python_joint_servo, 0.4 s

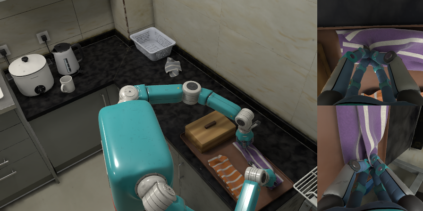R joints 43 37 -34 98 32 -68 80, 611 -197 41, 66 20 -73, 68 -58 46, 0, tips 0 -2 123, 8 0 128, 0 6 128, -7 0 128. L joints 88 17 -76 55 -100 78 25, 587 28 40, 14 -2 -99, 84 -52 13, 1, tips 0 7 123, 9 0 124, 0 -8 124, -7 0 124. Torso joints 331. Base. Camera -28 -786 1259, 15 71 -69, 96 -27 -7
right.servo_j([0.755, 0.650, -0.594, 1.718, 0.560, -1.194, 1.390])
right.gripper.move(0.000)
right.move_thumb(0.000, -0.002, 0.123)
right.move_index(0.008, 0.000, 0.128)
right.move_middle(0.000, 0.006, 0.128)
right.move_ring(-0.007, 0.000, 0.128)
left.servo_j([1.530, 0.290, -1.333, 0.956, -1.747, 1.357, 0.429])
left.gripper.move(0.001)
left.move_thumb(0.000, 0.007, 0.123)
left.move_index(0.009, 0.000, 0.124)
left.move_middle(0.000, -0.008, 0.124)
left.move_ring(-0.007, 0.000, 0.124)
torso.move(0.331)
base.move(0.000, 0.000, 0.000)

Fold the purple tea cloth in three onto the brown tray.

right.servo_j([0.718, 0.661, -0.590, 1.762, 0.531, -1.182, 1.405])
right.move_thumb(0.000, 0.032, 0.090)
right.move_index(-0.047, 0.000, 0.066)
right.move_middle(0.000, -0.049, 0.064)
right.move_ring(0.048, 0.000, 0.064)
left.servo_j([1.526, 0.291, -1.326, 0.960, -1.730, 1.368, 0.421])
left.gripper.move(0.000)
left.move_thumb(0.000, -0.027, 0.092)
left.move_index(-0.035, 0.000, 0.073)
left.move_middle(0.000, 0.036, 0.072)
left.move_ring(0.034, 0.000, 0.074)
